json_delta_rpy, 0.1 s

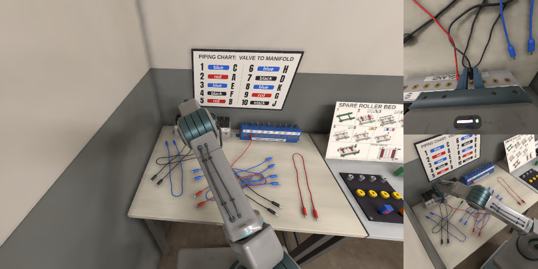R 735 181 54, 19 -2 -98, 11 99 0, 12. Base. Camera 8 148 706, 75 -2 -66, -2 -100 0

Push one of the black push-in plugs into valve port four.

{"arm": {"grip": 0.00}}
